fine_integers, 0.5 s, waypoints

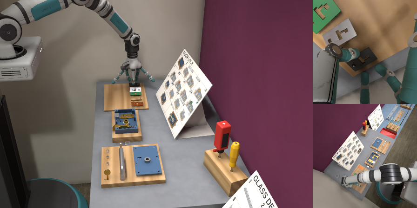R 607 337 860, 1 0 -100, 3 100 0, 43, tips 0 -30 146, 113 -37 129, 17 24 147, -17 24 146, -112 -36 129. Base. Camera 452 -1350 1713, 15 85 -51, 99 -16 2
60670,33684,86041,483,31354,22,4343,0,-2964,14620,11254,-3661,12945,1737,2422,14654,-1740,2407,14632,-11242,-3623,12929,0,0,0

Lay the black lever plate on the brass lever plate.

60626,33714,84320,484,31352,22,4364,0,-2881,14618,11264,-3657,12971,1751,2426,14650,-1740,2371,14618,-11249,-3625,12921,-9,13,-1
